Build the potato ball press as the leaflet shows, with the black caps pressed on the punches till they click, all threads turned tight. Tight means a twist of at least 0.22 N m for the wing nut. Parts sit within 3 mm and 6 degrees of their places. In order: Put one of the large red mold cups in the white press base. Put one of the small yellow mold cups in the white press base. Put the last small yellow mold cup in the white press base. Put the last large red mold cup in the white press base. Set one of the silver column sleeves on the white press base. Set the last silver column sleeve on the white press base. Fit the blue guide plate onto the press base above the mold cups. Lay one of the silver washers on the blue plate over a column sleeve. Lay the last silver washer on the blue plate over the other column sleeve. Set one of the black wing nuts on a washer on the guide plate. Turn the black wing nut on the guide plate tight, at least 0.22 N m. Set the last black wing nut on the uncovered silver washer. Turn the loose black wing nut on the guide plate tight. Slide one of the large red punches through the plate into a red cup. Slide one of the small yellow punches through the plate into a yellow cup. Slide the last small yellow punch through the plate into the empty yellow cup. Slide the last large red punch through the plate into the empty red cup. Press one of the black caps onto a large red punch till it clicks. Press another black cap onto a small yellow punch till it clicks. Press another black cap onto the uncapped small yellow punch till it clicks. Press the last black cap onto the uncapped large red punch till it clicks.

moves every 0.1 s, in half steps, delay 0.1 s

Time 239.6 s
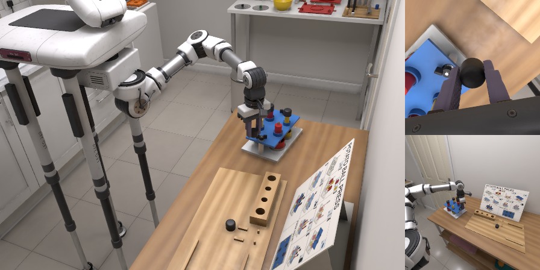C535 R535703551500600500412501453030e484646627

R535464611502494500500
R532468604502496500500
R525478579500496500500
R516488550
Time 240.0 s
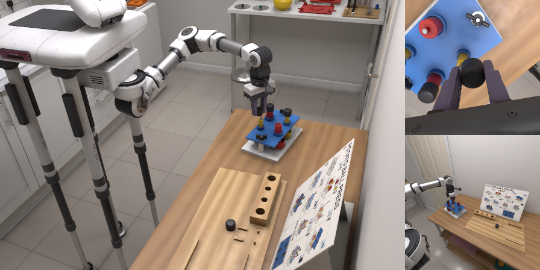C535 R542696573500600500414500449030e476646635

R507496524
hold
hold
hold
R505514495
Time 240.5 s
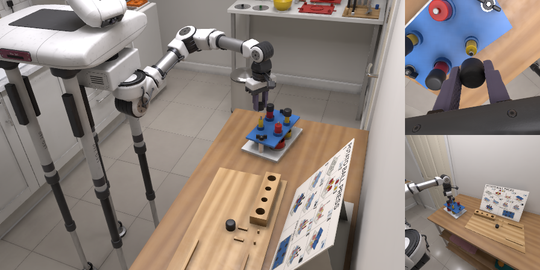C535 R542696576500600501414501449030e475646636

R508530489
R506540491
R501540494
R500534498
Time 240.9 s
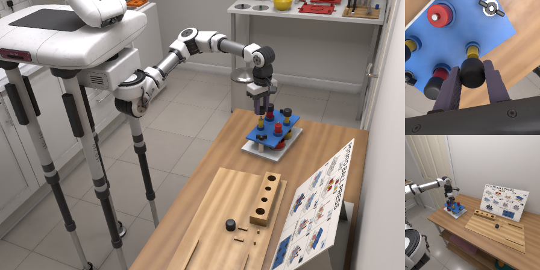C535 R544702575500600501414500449030e477649636

R500528498
R500524498
R500522500
R498528502
